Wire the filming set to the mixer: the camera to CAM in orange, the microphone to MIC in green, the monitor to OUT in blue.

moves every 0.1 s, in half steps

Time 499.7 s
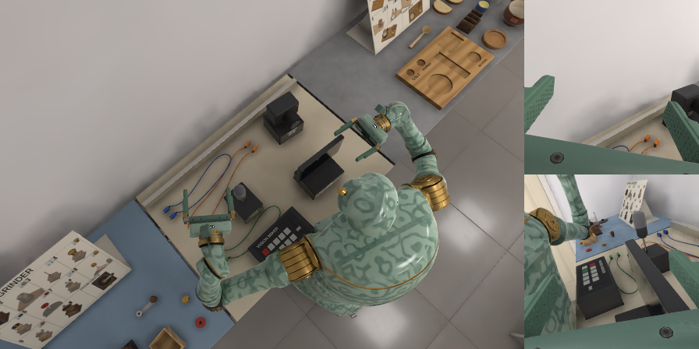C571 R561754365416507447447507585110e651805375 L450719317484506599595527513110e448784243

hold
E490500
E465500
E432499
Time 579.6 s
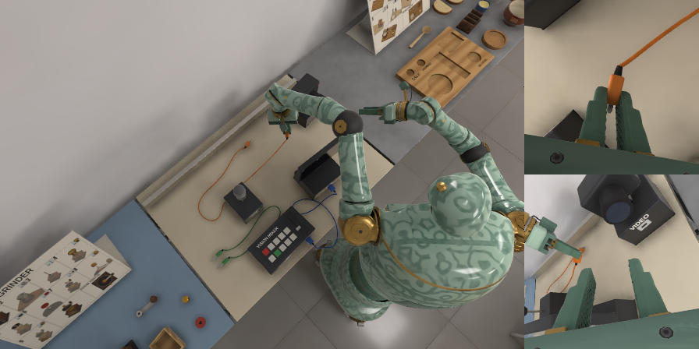C571 R580763406420551532560561551035e680775367 L516795401522596485403524509011e556718366

R461466482488500512500 L575464510502472475500e517478490
L575464510504472474500e520474486
L573462511504472474500e517472484
R502498499501500502500 L571460512501472473500e514478487
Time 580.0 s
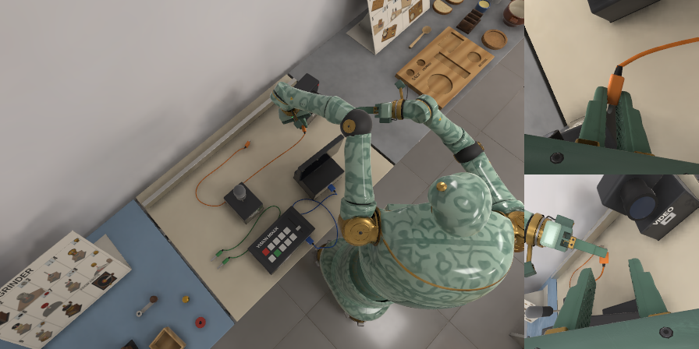C571 R575759404418549529557567548035e676774367 L530788403539592492408539492011e560712363

L569460513501472473500e516478486
L567458513501472473500e518478485
L566456510500474471500e517478484
L566454510500474471500e519478483
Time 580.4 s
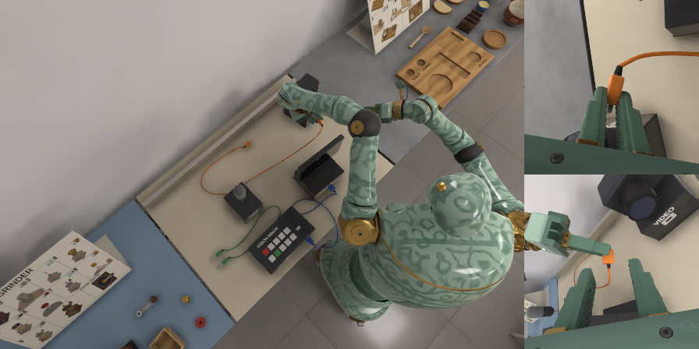C571 R575759404418548529556567548035e676774367 L546778407559581505423557473011e565707360

L562454511500474471500e520478482
L561454510498474472500e522478481
L560452510498474472500e520474476
L555454510499476474500e518476477
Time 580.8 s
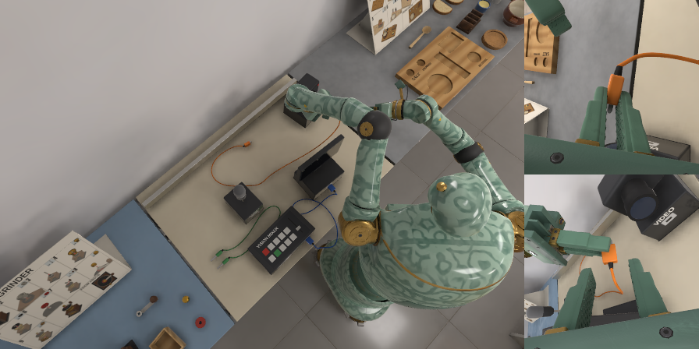C571 R575759404418548529556567548035e676774366 L558770409570569516440569460011e570702355

L533472505500486485500e513486485
L511490500e505496496
L500498500501500497500
hold
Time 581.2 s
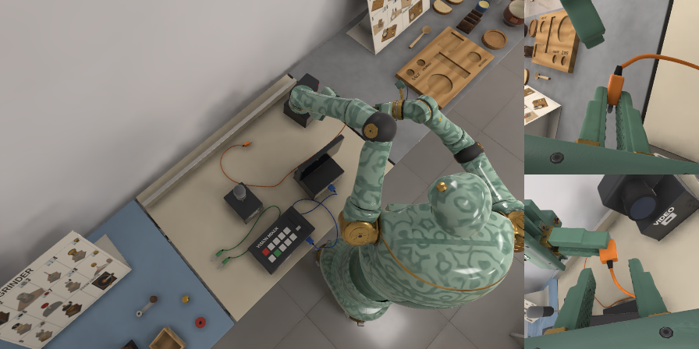C571 R575759404418548529556567548035e676774367 L564765410575562522451575455011e571700354

hold
L501498497
hold
hold
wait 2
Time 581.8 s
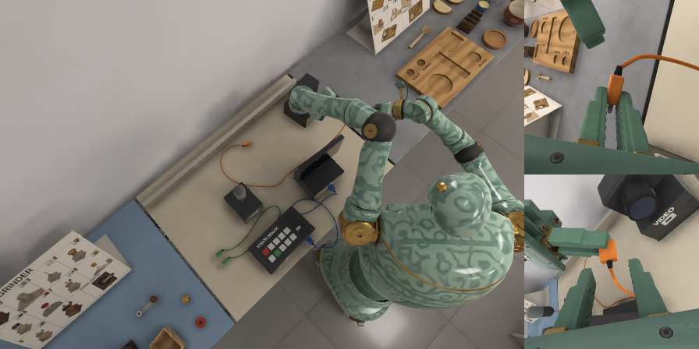C571 R575759404418548529556567548035e676774367 L564765410575562522451575455011e571700353

R478508505496498502500
R459516512495496504500
R457516513
R469514509
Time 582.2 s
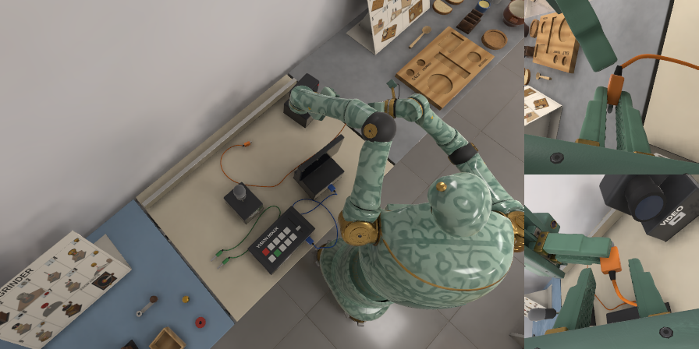C571 R568762407416548527554569547035e670775366 L564765410575562522451575455011e571700353

R478510505e489490500
R486508502e497488503
R492504501
R496502502
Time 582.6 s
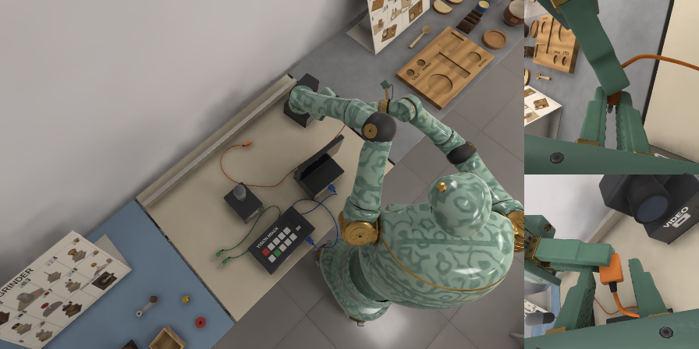C571 R565764408416547527554569547035e668773366 L564765410575562522451575455011e571700354

hold
hold
R499498498500500500465
hold
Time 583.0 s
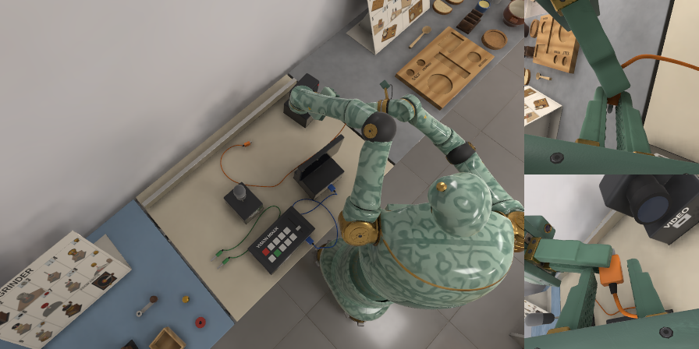C571 R564764408416547527554569547022e668773366 L564765410575562522451575455011e571700353

hold
hold
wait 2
L501500497500500500515
hold
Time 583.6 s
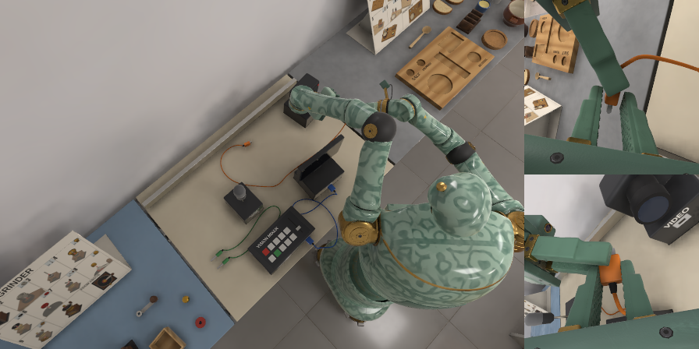C571 R564764408416547527554569547020e668773366 L564765410575562522451575455026e571700353

hold
L500498500
L482484495
L451458485e475490494
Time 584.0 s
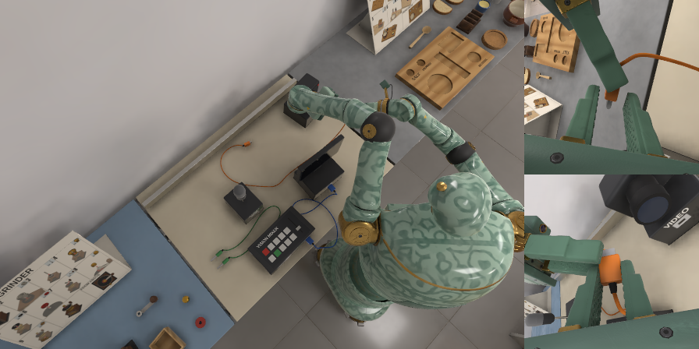C571 R564764408416547527554569547020e668773366 L561763409575562522451575455026e570700353

R507512501505498496500 L446454483e474490492
R520538506516496486500 L474476490
R532560512521496479500 L497496497500500500500
R535568515522494477500
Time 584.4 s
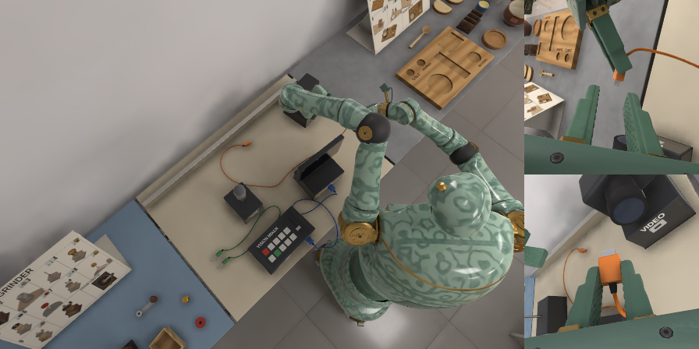C571 R568771410420552530559559555020e672775366 L556758408575562522451575455026e567698352

R526554510518494481500
R511524504 L499498498
R503504501
hold
hold
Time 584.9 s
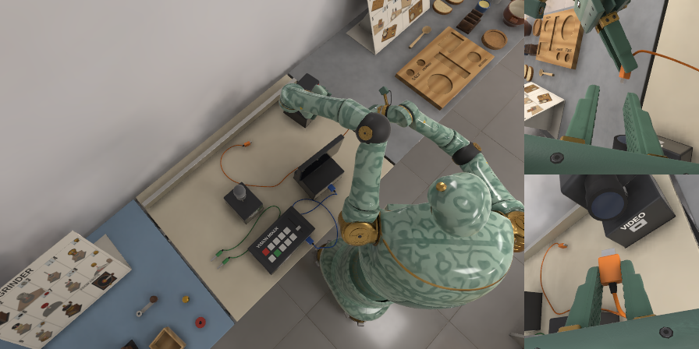C571 R572779412424556533562550561020e675776366 L556758408575562522451575455026e567698352

R503498501
R510498502500502500500 B499501503
R519498507 B497503506
R524498509500504500500 B496505508
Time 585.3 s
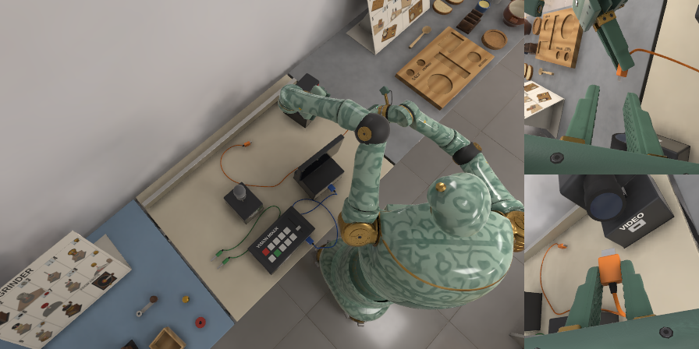C571 R572779412424556533562550561020e675776366 L554758407575562523451575455026e565698351

R532498512500506500500 B496506511
R543500519500506500500 B495507513
R551500522500506500500 B494508515
R555498523502506499500 B493509518
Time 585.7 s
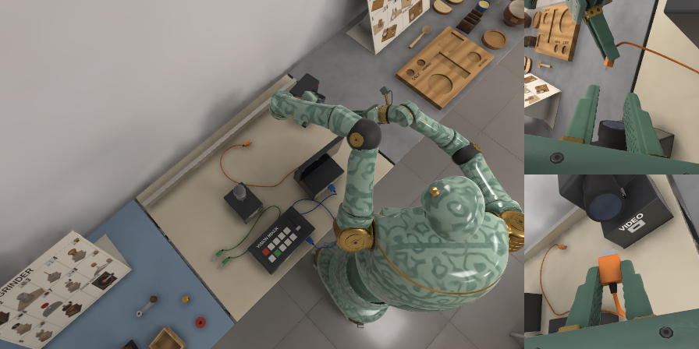C571 R572779412424556533563550560020e675777366 L547758403574562525453575453026e559698347

R559500524501506497500 B492510520
R564500527499508498500 B491511521
R568500529498510501500 B491512521
R569500529500510500500 B491512522
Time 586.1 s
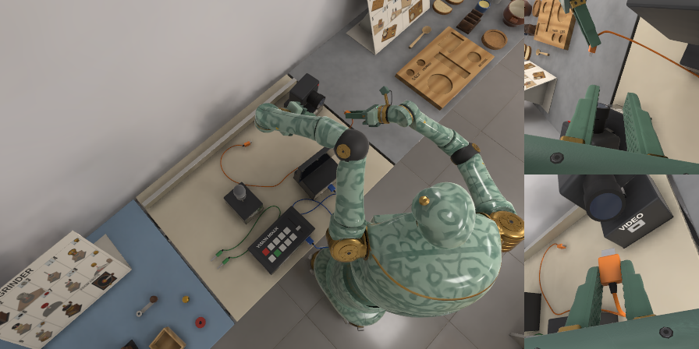C571 R572779412424556533563549560020e675778366 L534758394572562530456575450026e550698339

R571500530500508500500 B490512523
R569498529500508500500 B490512522
R568498527500508500500 B491511522
R565500528500508500500 B492511521
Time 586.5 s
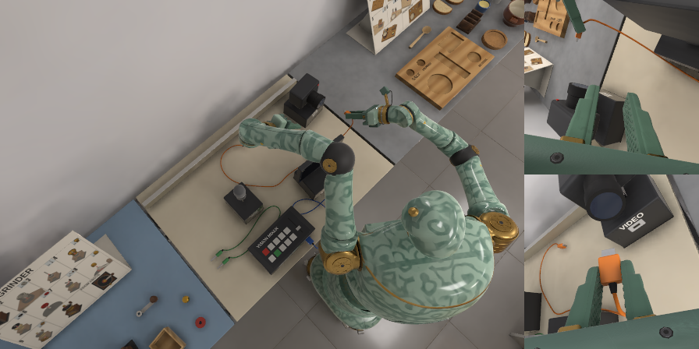C571 R572779411424556533562550560020e674779365 L519758382570562535460575447026e540698329

R561500528500508500500 B492510520
R555500524500508498500 B492509518
R551500520500506498500 B493509516
R544498518500506500500 B494508514
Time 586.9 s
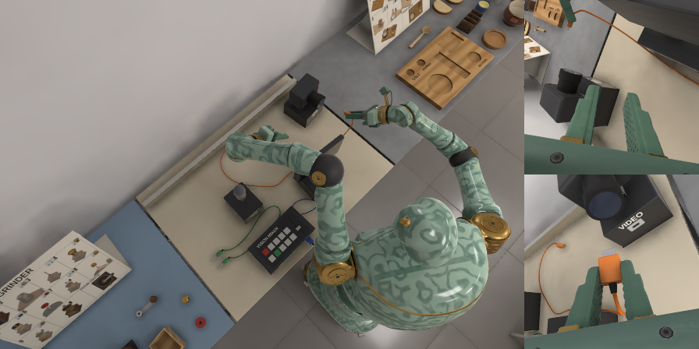C571 R572779411424556533563549560020e673779363 L509758373568562539463575445026e532698321

R534500516 B496506512
R528500511500504500500 B497505509
R522500509 B497504506
R511498504 B498502504
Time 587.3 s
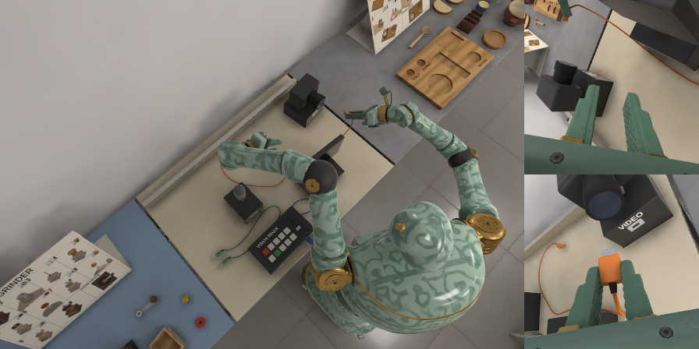C571 R572779411424556533562550560020e672779362 L503758368566562541465575444026e528698317

hold
hold
hold
hold
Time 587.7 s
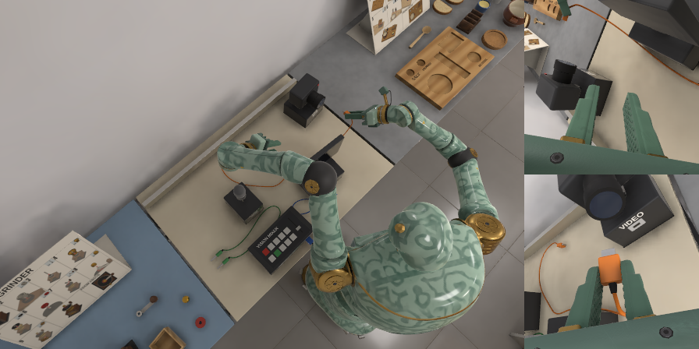C571 R572779412424556533562550560020e672779362 L503758368566562541465575444026e528698317

hold
E493500
E470500
E438500
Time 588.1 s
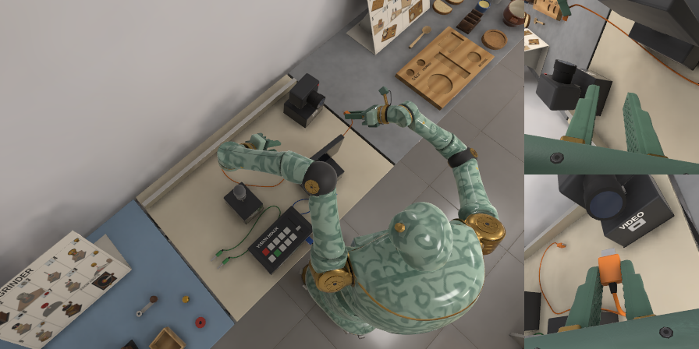C571 R572779411424556533562550561020e672779362 L503758367566562541465575444026e528698317

E409500
E394500
E399500
E424500
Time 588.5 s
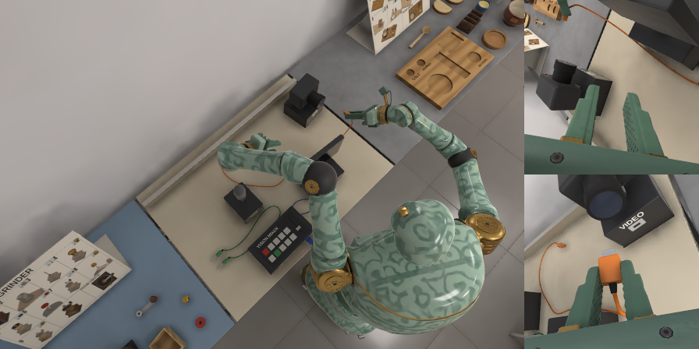C571 R572779411424556533562550561020e672779363 L503758367566562541465575444026e528698317

hold
hold
hold
hold
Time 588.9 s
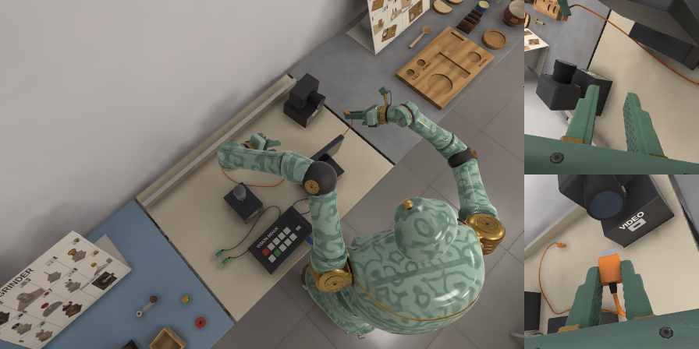C571 R572779411424556533562550561020e672779363 L503758367566562541465575444026e528698317

hold
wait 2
R481538515509498492500
R461578529516496482500
R452592534520494478500
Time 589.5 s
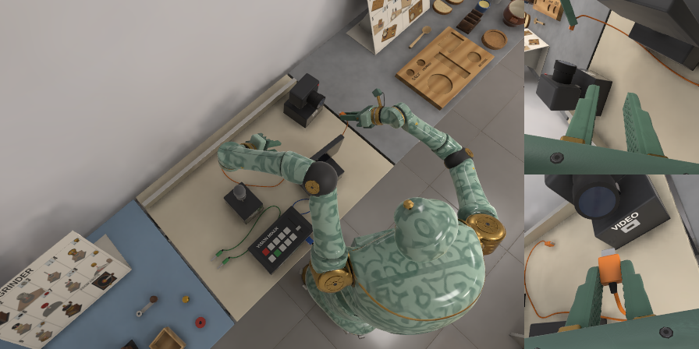C571 R569785414426558534564544563020e667780363 L503758367566562541465575444026e528698317

R454590533525494477500
R458584531526494475500
R460576530526494475500
R460566530528494477500
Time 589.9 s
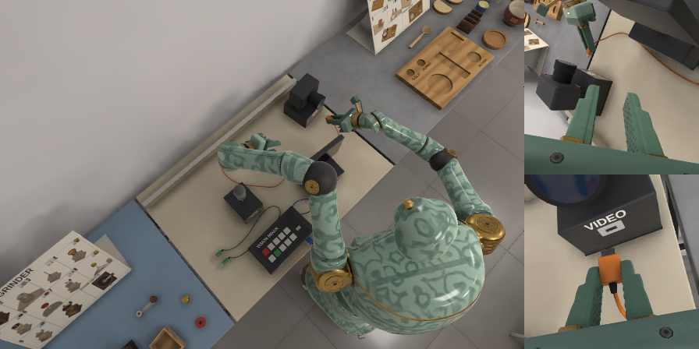C571 R558806423436564543566517573020e655782363 L503758367566562541465575444026e528698317

R462554530526494478500
R478530518517496486500
R493508504
hold
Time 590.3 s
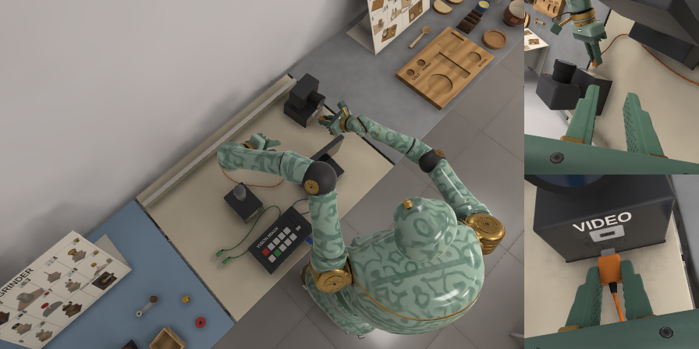C571 R552813427441564549565501576020e646783362 L503758368566562541465575444026e528698317

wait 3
R500498500
hold
hold
R499498499
hold
hold
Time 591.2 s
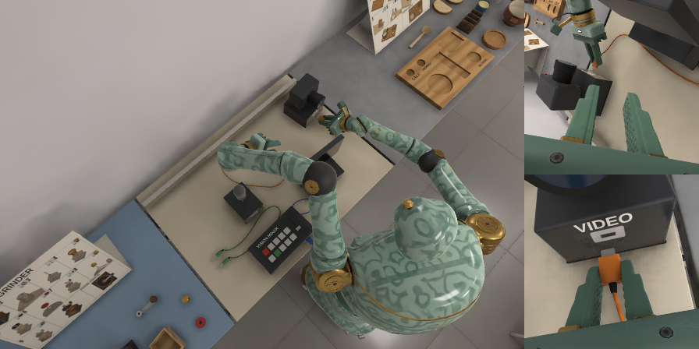C571 R552813427441564549565501576020e646783362 L503758367566562541465575444026e528698317

R497494506
R493490513499500499500
R490490512
R490496510
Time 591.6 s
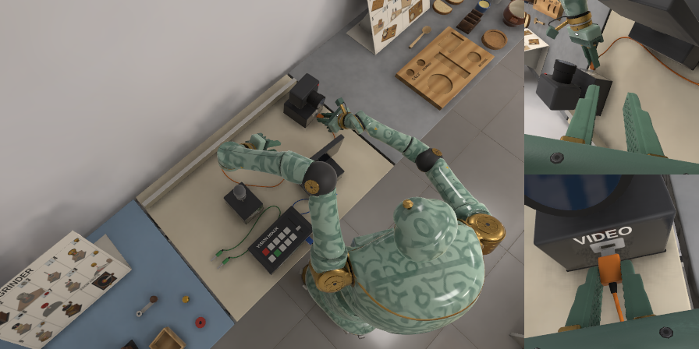C571 R551812429442565549565501576020e643781362 L503758367566562541465575444026e528698317

R491498508
R493498507
R494498505
R494498505
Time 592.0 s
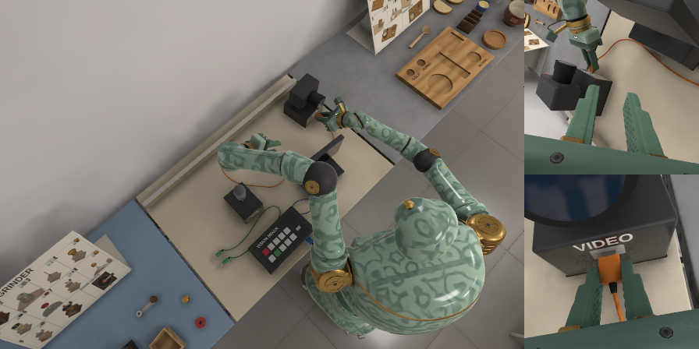C571 R549812430442565549565501576020e640780362 L503758367566562541465575444026e528698317

R494498505
hold
hold
R493498507
R490498510
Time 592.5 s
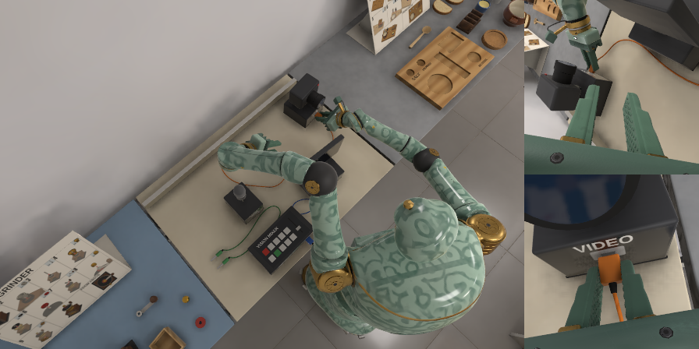C571 R549812431442566548565501576020e639779361 L503758367566562541465575444026e528698317

R486498511
R487500510
hold
hold
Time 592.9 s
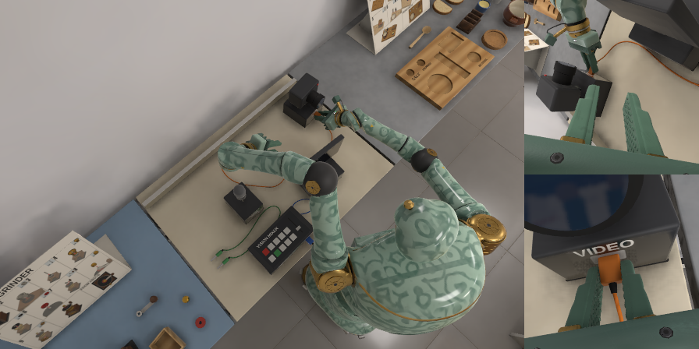C571 R548812432442565549565501576020e637779361 L503758367566562541465575444026e528698317

R497498503
R501498499
R502498496
R503498494
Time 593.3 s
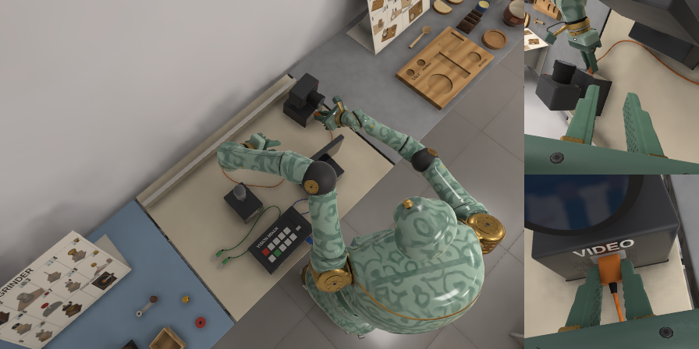C571 R548812432442565549565501576020e638779361 L503758368566562541465575444026e528698317

R503498494
R503498494500498500500
hold
hold
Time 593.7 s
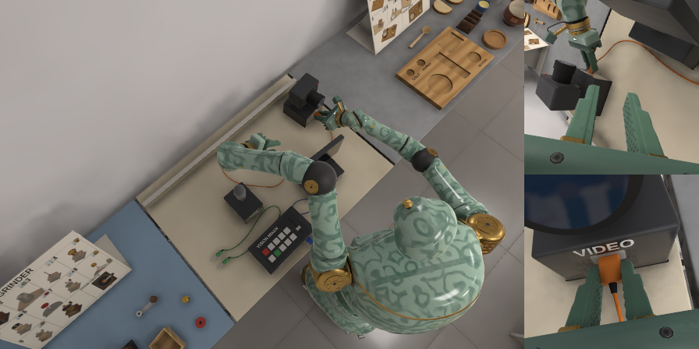C571 R548812432441565549564501576020e638779361 L502758368566562541465575444026e528698317

R502498496500500500514
R500498497500500500513
R506490495
R514482489
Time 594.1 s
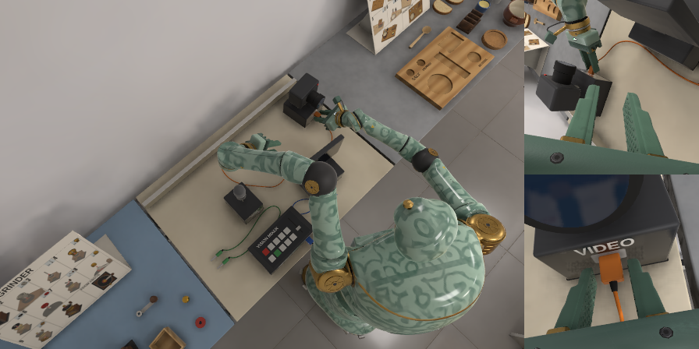C571 R548811431441565549565501576033e639779362 L503758367566562541465575444026e528698317

R530466474
R541454464
R529466475
R510488490
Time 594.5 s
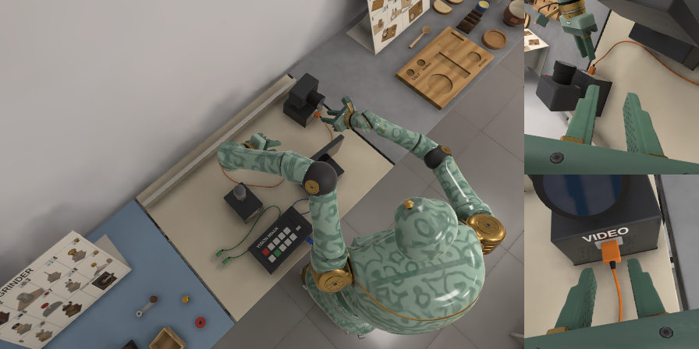C571 R555804426441565549565500576033e650778364 L503758367566562541465575444026e528698317

hold
hold
hold
B502499495
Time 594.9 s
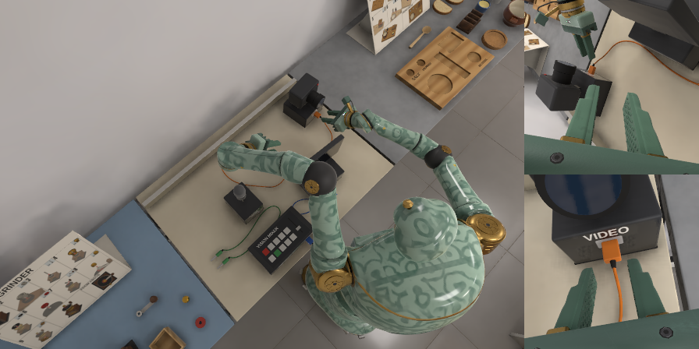C571 R555804426442565549564501576033e650778364 L503758367566562541465575444026e528698317

B506498485
B510498475
B514497468
B517495462
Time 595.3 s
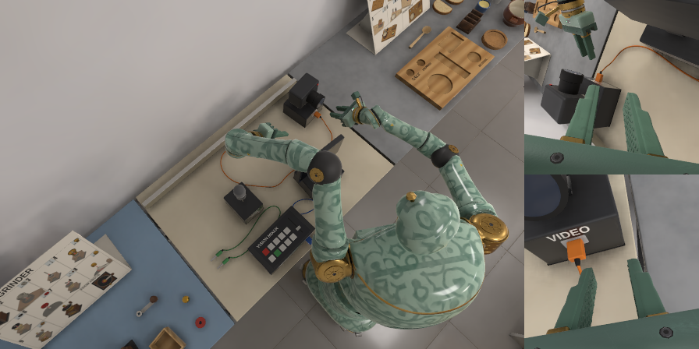C571 R565804431444565552569501573033e658778365 L509758376568562538462575446026e533698326

B518495458
B517495457
B517495459
B515496464
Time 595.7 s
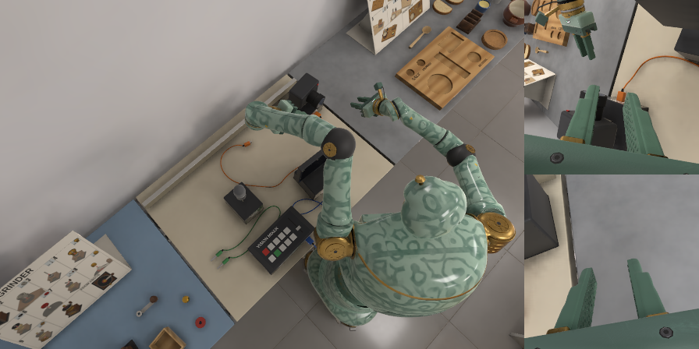C571 R591804444452565559578501562033e672778365 L529758397573562528454575452026e543698343

B512497472
B508497481
B504498491
hold
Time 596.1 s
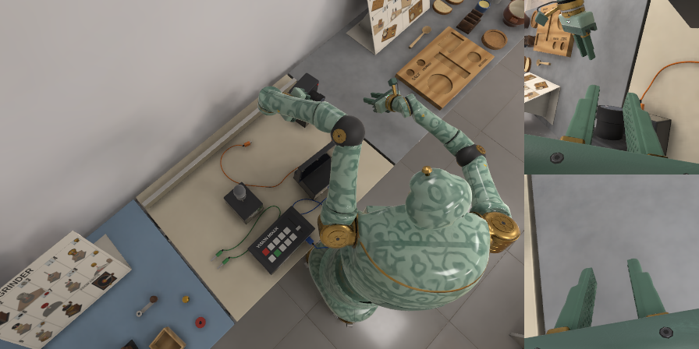C571 R604804449456565562582501557033e679778364 L538758406575563523451575455026e549698350

hold
hold
hold
hold
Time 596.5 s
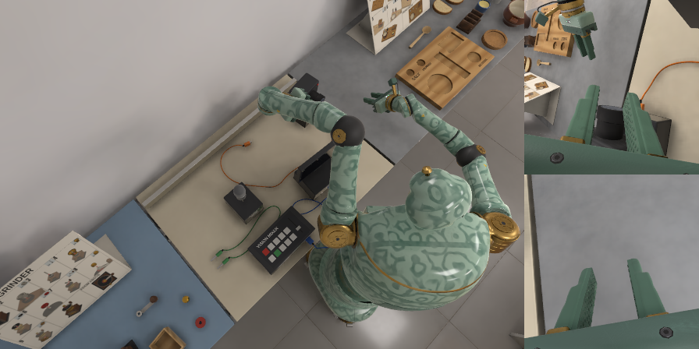C571 R603804448456565562582501557033e679778364 L538758406575562523451575455026e549698350

hold
E501500
E514502
E542507
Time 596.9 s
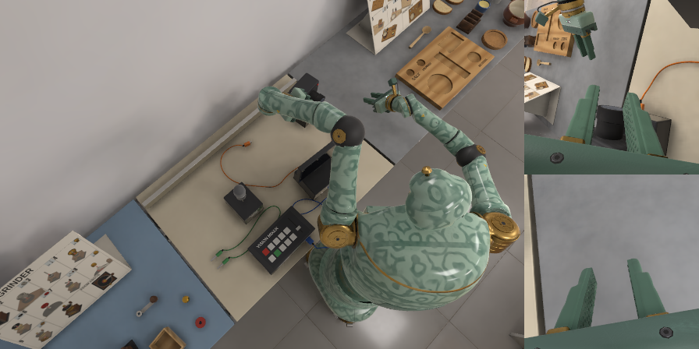C571 R603804448456565562582501557033e679778364 L538758406575562523452575455026e549698350

E574512
E599516
E606518
E593516
